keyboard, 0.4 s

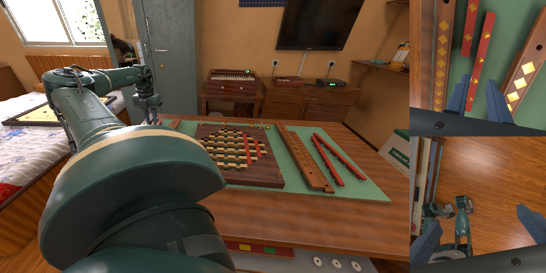R 427 88 -257, 0 100 0, 41 0 -91, 110. L -246 351 635, 0 100 -1, 99 0 -13, 25. Base. Head 66 35. Camera 1230, 0 57 82, 100 0 0

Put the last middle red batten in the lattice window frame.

L> a2 f12
